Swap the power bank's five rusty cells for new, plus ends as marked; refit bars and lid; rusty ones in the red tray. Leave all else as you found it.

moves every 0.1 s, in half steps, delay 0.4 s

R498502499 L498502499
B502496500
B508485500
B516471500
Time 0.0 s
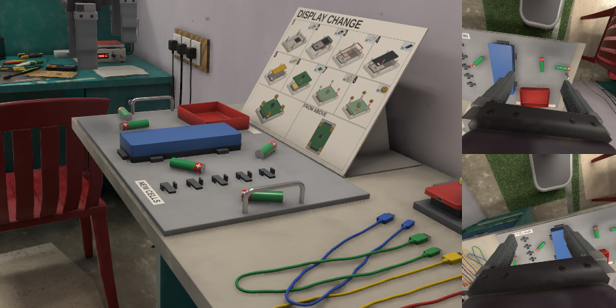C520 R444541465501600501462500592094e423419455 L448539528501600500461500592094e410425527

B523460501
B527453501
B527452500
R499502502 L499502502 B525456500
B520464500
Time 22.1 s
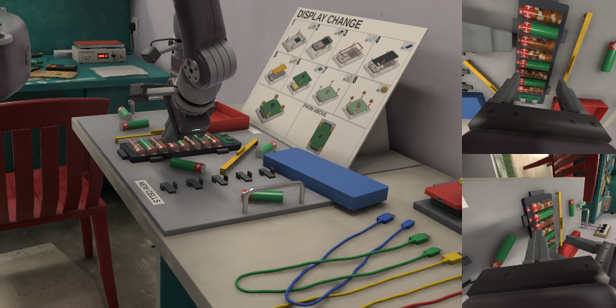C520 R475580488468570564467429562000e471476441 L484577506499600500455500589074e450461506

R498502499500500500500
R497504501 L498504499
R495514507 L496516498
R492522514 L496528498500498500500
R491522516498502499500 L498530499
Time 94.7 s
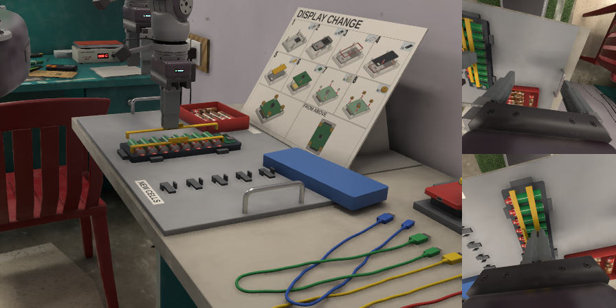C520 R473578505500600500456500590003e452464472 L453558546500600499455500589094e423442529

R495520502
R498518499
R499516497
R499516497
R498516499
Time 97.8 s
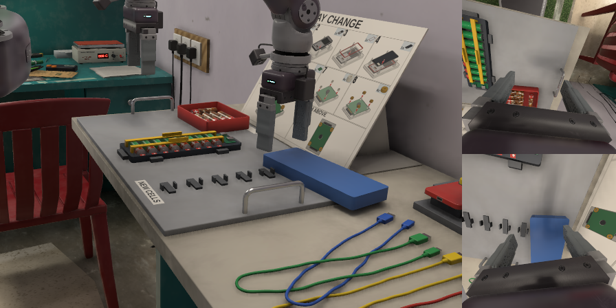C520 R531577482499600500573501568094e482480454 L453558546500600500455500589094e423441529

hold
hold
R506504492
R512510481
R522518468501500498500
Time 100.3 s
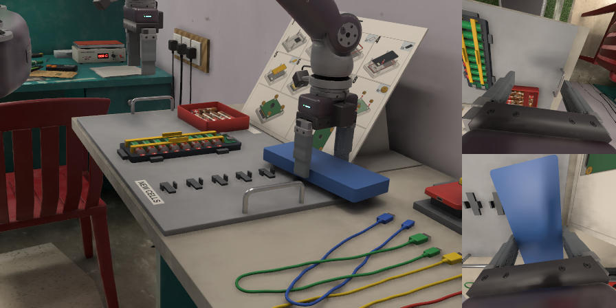C520 R541582471501600500578499563083e488486448 L453558546500600500455500589094e423441529

R386500558499428502500
R385500558499428502500
R386502558501430503500
R386502558500430504500
R390502556499432502500
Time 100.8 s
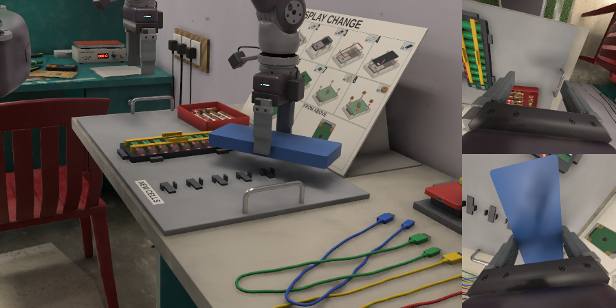C520 R516577485502600500534500594083e475471457 L453558546500600500455500589094e423441529

R398500550499436502500
R415502542501446503500
R442500530501462503500
R462502519499476502500
R482502507
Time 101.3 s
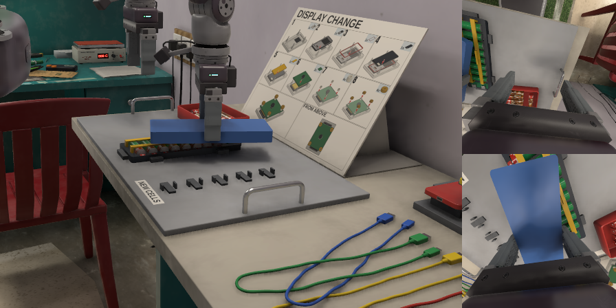C520 R488577499501600499474501596083e460465468 L453558546500600500455500589094e423441529

R493502501
R498502499502500501500
hold
R499500497
R499502497
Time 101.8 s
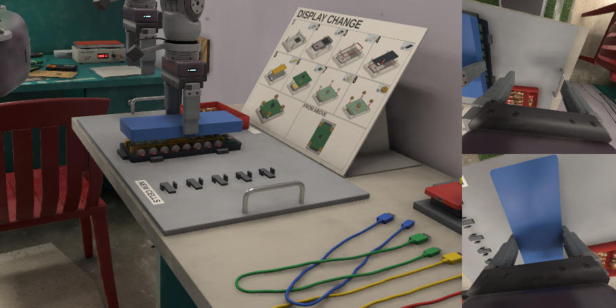C520 R479577504500600499455501589083e455465471 L453558546500600500455500589094e423442529

R500512496501500498500
R500522496
R497526497
R499526497
R499522497
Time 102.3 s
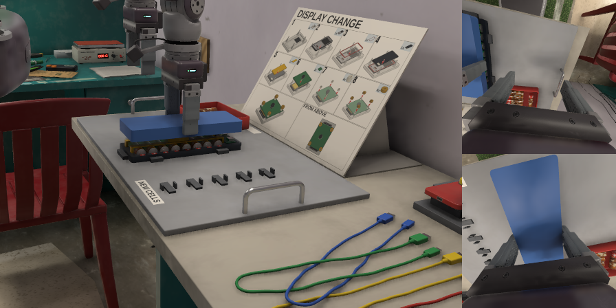C520 R479578504501600500455500589083e455465471 L453558546500600500455500589094e423441529

R499520497
R498518499
R499522497
R499524497
hold
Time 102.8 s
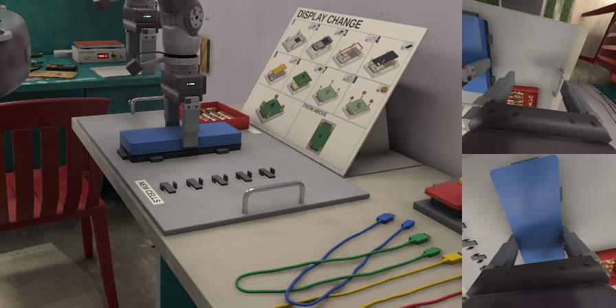C520 R479584504501600500455500589083e456469473 L453558546500600500455500589094e423441529

R499522497500500500500
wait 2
R499510497
R499502497500500500511
R499500497
R499498497
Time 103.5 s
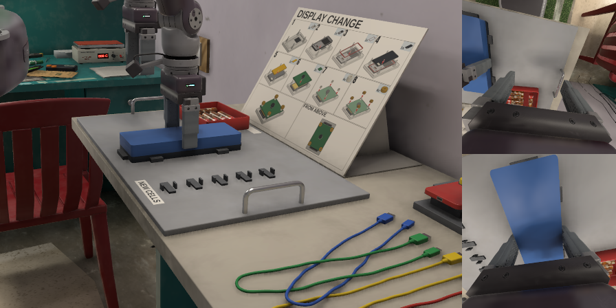C520 R479584504501600501455500589083e457470473 L453558546500600500455500589094e424442529

hold
R497494497
R498472490
R500444478
R504430445
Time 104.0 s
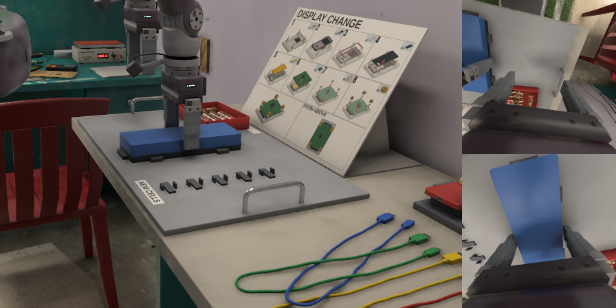C520 R479584504501600500455500589094e456469472 L453558546500600500455500589094e423441529

R506430409
R505434389499500502500
R508436388
R504454413
R503470442
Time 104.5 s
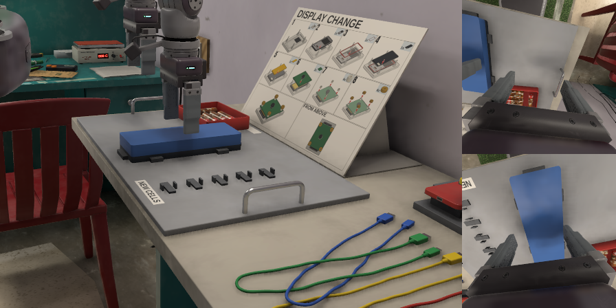C520 R479572496501600501455500589094e455455463 L453558546500600500455500589094e423441529

R499486471
hold
R499502497
hold
hold
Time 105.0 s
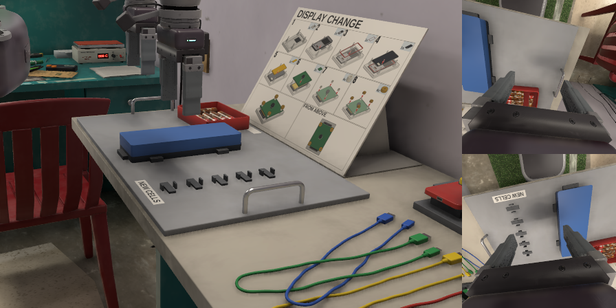C520 R481559475501600501455499589094e452444449 L453558546500600500455500589094e423442529

hold
hold
hold
hold
hold
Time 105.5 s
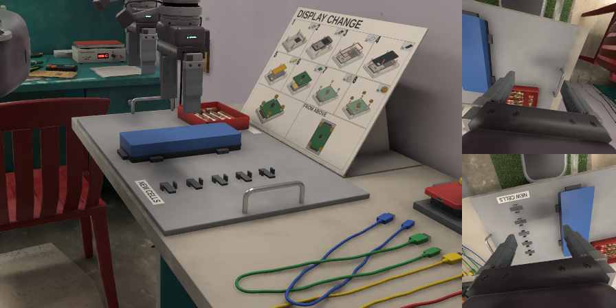C520 R481559474501600500455500589094e453444449 L453558546500600500455500589094e423442529

hold
hold
hold
hold
hold
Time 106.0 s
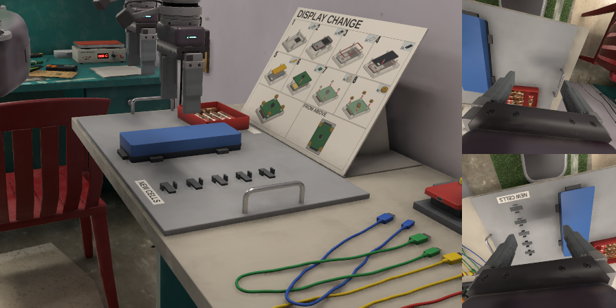C520 R481559474501600500455500589094e453444449 L453558546500600500455500589094e423442529

done
